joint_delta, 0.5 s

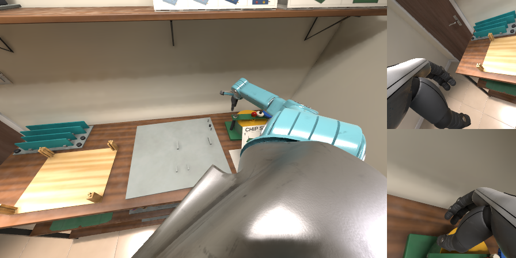R joints -8 64 12 72 33 -62 60, 326 -737 180, 0 0 -100, 30 -95 0, 32, tips 15 24 125, 24 70 126, 7 70 125. L joints 47 71 -14 122 65 -102 45, 412 401 464, 0 0 -100, -97 -26 0, 60, tips 15 -9 125, 23 -84 126, 7 -85 126. Torso joints 498. Base. Head -49 48. Camera 74 -59 704, 45 -51 -74, -75 -66 0

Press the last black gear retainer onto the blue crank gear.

R725369318472324400639501t500500500i500500500m500501501 L499500501500501501500501t500500500i500500500m500500500 B500500500
